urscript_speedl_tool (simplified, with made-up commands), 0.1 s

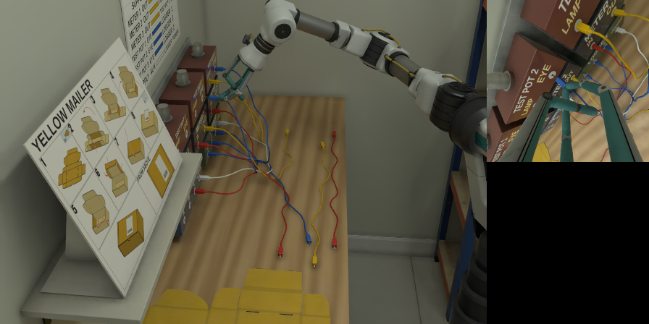R -93 775 1598, -61 79 8, 78 62 -11, 30, tips 0 53 154, 5 -1 196, -6 -1 197. Base. Camera 1038, -2 53 85, 100 3 0

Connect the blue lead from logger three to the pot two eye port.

speedl(in_tool([0.006, 0.006, 0.005, 0.00, 0.00, 0.00]), a=5)
rq_move(201)
set_thumb([0.000, 0.000, 0.000])
set_index([0.000, 0.000, 0.000])
set_middle([0.000, 0.000, 0.000])
set_base([0.000, 0.000, 0.00])
